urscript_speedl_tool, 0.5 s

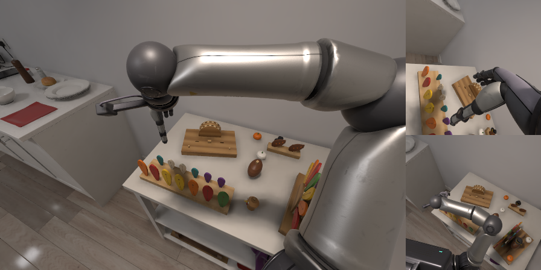R -101 257 312, 0 100 1, -22 -1 98, 81, tips 13 -10 103, 18 89 104, 3 90 105, -11 90 102. Base. Head -24 43. Camera 1458, 0 68 73, 100 0 0

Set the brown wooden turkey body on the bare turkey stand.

speedl(in_tool([-0.102, 0.014, 0.064, -0.04, -0.01, 0.71]), a=5)
rq_move(0)
set_thumb([0.000, 0.000, 0.000])
set_index([0.000, 0.000, 0.000])
set_middle([0.000, 0.000, 0.000])
set_ring([0.000, 0.000, 0.000])
set_base([0.000, 0.000, 0.000])
set_head([0.00, 0.00])
